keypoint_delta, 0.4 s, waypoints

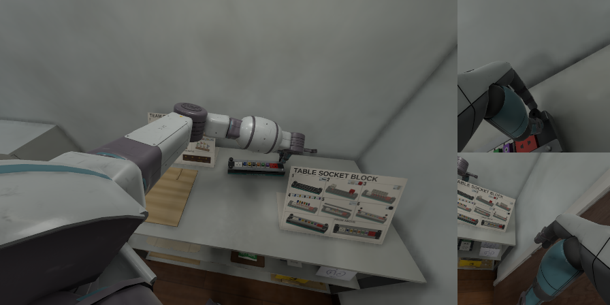R 465 142 -285, 0 100 0, 56 0 83, 119, tips 21 -14 152, 30 130 154, 6 130 154. L 310 653 613, -1 100 1, -7 1 -100, 8, tips 22 -39 153, 24 -78 155, 9 -56 78. Base. Head 34 44. Camera 730, 0 70 72, 100 0 0

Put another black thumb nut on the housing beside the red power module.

R500500500t500500500i500500500m500500500 L500505500500500496500500505t500501500i500499500m500500500 B500500500
